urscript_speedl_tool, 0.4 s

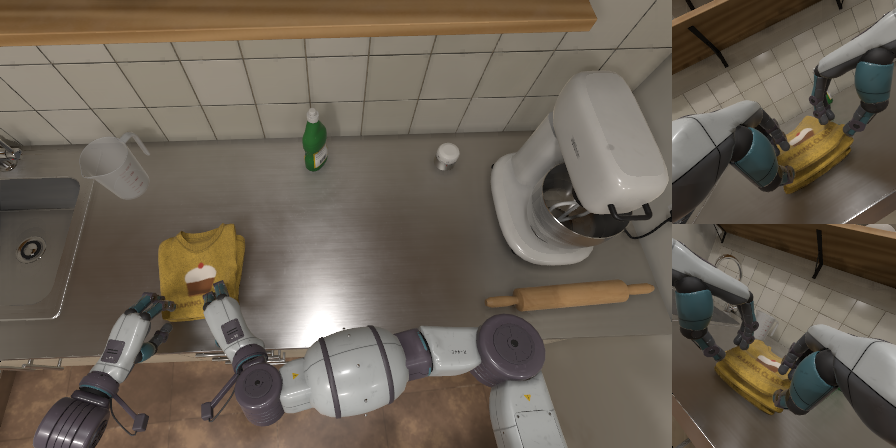R -255 845 166, -31 86 41, -34 -50 79, 28, tips 22 34 153, 30 82 154, 6 82 155. L -380 847 147, 16 86 49, -7 51 -86, 28, tips 21 -34 153, 30 -81 154, 6 -82 155. Camera 941, 0 91 41, 100 0 0

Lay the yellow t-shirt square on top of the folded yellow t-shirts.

speedl(in_tool([0.002, -0.003, -0.007, 0.00, 0.01, 0.00]), a=5) # right
rq_move(195) # right
set_thumb([0.000, 0.000, 0.000]) # right
set_index([0.000, 0.000, 0.000]) # right
set_middle([0.000, 0.000, 0.000]) # right
speedl(in_tool([0.004, 0.004, -0.008, 0.00, 0.00, 0.00]), a=5) # left
rq_move(196) # left
set_thumb([0.000, 0.000, 0.000]) # left
set_index([0.000, 0.000, 0.000]) # left
set_middle([0.000, 0.000, 0.000]) # left
